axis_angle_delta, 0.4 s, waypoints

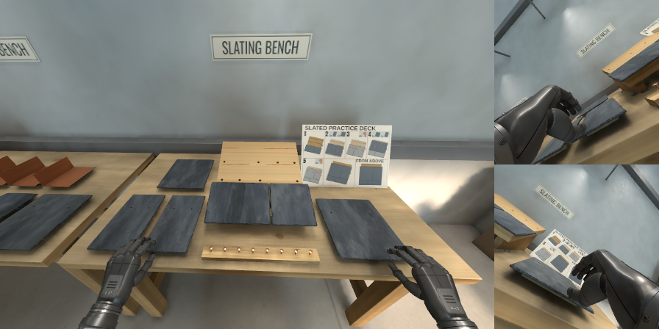R 390 -393 847, 84 1 -55, 55 1 84, 25, tips 15 27 124, 21 66 126, 4 67 125, -12 68 122, -28 69 109. L 381 303 848, 84 1 -54, -54 -1 -84, 25, tips 15 -27 124, 21 -67 125, 4 -67 125, -12 -68 122, -28 -69 109. Base. Head 3 28. Camera 135 4 1331, 83 5 -56, 5 -100 -1

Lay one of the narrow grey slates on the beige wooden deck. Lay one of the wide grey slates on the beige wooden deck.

right position: 2.4 0.1 -3.5; rotation: -0.17 -0.95 -0.27 0.1; gripper: 2.4; thumb: 0.0 0.0 0.0; index: 0.0 0.0 0.0; middle: 0.0 0.0 0.0; ring: 0.0 0.1 0.0; little: 0.0 0.1 0.0
left position: 2.4 -0.1 -3.6; rotation: 0.89 0.12 -0.45 0.1; gripper: 2.5; thumb: 0.0 0.0 0.0; index: 0.0 0.0 0.0; middle: 0.0 0.0 0.0; ring: 0.0 -0.1 0.0; little: 0.0 -0.1 0.0
base: 0.0 0.0 0.0
